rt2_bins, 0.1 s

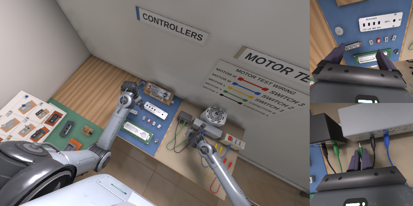R 446 -152 52, 40 -1 -92, -1 -100 0, 11. L 420 273 180, 3 -6 -100, -37 -93 5, 94. Base. Camera 209 26 959, 32 17 -93, 47 -88 0

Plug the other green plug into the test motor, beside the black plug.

0 131 128 128 128 128 128 255 128 128 128 128 128 128 0 128 128 128
